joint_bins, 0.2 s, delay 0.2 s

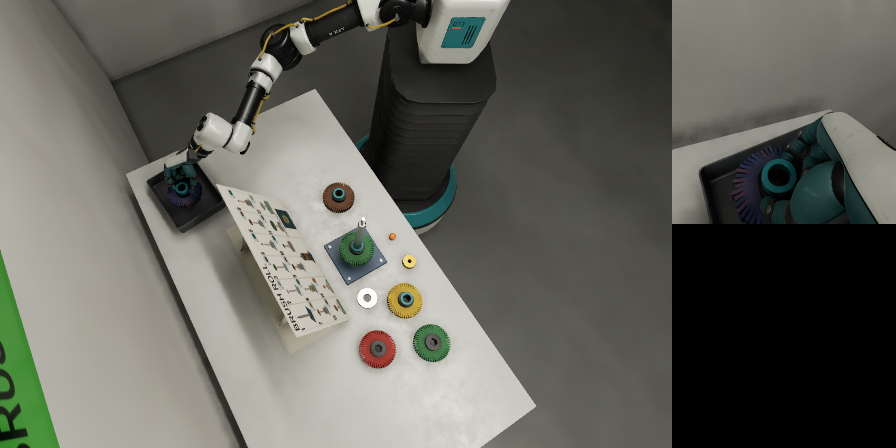R joints 3 66 69 26 -54 109, 412 -780 94, 49 -9 -87, -18 -98 0, 23, tips 16 20 125, 15 72 125, 7 45 63, -10 43 56, -22 42 51. Torso joints 287. Base. Camera 936 -361 1145, -37 2 -93, 0 100 2

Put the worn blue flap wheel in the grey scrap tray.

137 116 115 117 135 122 23 128 128 128 128 128 128 128 128 128 128 128 128 128 128 128 128 128 128 128
